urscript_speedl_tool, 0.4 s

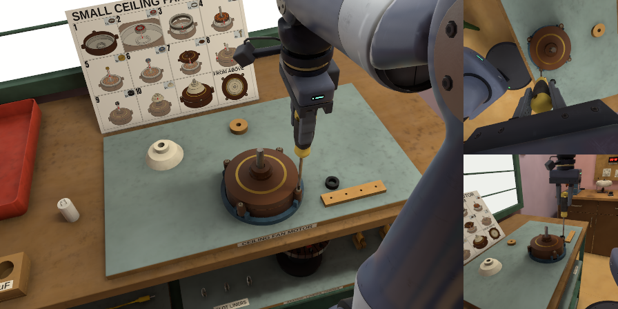R 77 438 455, 0 100 1, -17 0 99, 33. Base. Camera 674, -6 73 68, 100 8 0

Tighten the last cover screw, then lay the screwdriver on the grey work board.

speedl(in_tool([0.000, 0.002, -0.018, 0.01, 0.00, 0.56]), a=5)
rq_move(199)
set_base([0.000, 0.000, 0.000])
